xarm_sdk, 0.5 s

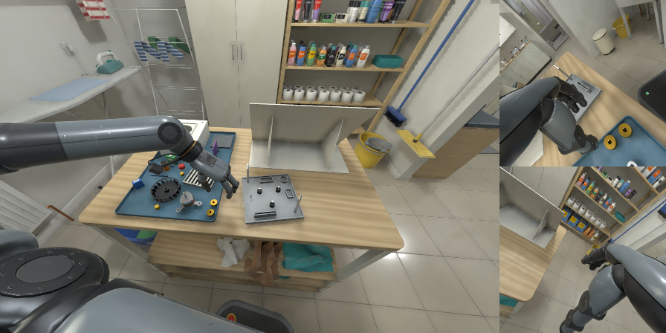R 380 -419 371, 1 0 -100, 100 1 1, 96, tips 17 -13 122, 29 106 123, 6 107 125, -18 107 121. L 406 193 90, 3 -2 -100, -1 100 -2, 54, tips 17 -12 124, 27 -82 125, 6 -82 125, -13 -40 66. Base. Head 15 45. Camera 129 21 512, 68 18 -71, 25 -97 0
right.set_servo_cartesian([380.3, -419.0, 371.1, 179.5, 0.0, 90.3])
right.set_gripper_position(850)
right.move_thumb(16.9, -12.7, 121.9)
right.move_index(29.1, 106.0, 123.5)
right.move_middle(5.6, 107.0, 124.6)
right.move_ring(-18.0, 106.8, 121.1)
left.set_servo_cartesian([406.5, 192.7, 90.4, -179.0, 1.8, -179.2])
left.set_gripper_position(478)
left.move_thumb(16.6, -11.6, 123.9)
left.move_index(26.8, -82.1, 124.5)
left.move_middle(5.6, -82.2, 124.6)
left.move_ring(-13.1, -39.9, 66.2)
base.move(0.0, 0.0, 0.0)
head.move(14.6, 45.2)

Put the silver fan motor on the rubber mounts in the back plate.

right.set_servo_cartesian([380.3, -419.2, 371.4, 179.5, 0.0, 90.3])
right.move_thumb(16.8, -12.7, 121.9)
right.move_index(29.1, 105.9, 123.5)
left.set_servo_cartesian([383.5, 298.2, 100.9, -179.8, 0.5, -175.6])
left.set_gripper_position(479)
left.move_thumb(16.8, -12.1, 123.9)
left.move_index(26.3, -81.4, 124.8)
left.move_middle(5.6, -81.5, 124.7)
left.move_ring(-13.3, -39.9, 65.6)
